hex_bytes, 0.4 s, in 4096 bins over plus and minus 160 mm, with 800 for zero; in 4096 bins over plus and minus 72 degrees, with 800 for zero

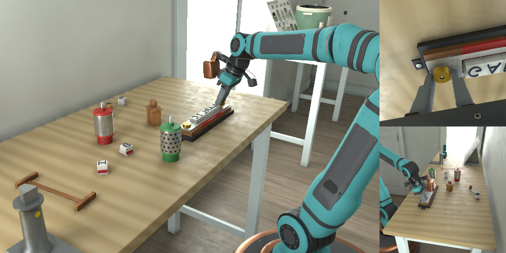R 123 468 1240, -30 94 18, -51 0 -86, 27. Camera 518, 1 42 91, 100 -2 0

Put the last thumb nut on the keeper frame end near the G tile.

8008008008008008009D9
